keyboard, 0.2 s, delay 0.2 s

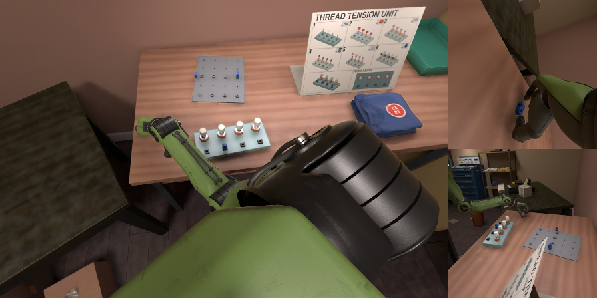R -268 675 451, 4 80 60, -100 -2 10, 23, tips 16 20 106, 17 74 107, 6 43 75, -10 40 67. Base. Head -40 62. Camera 680, 0 88 47, 100 0 0

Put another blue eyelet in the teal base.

> f2 index 0 -1 0
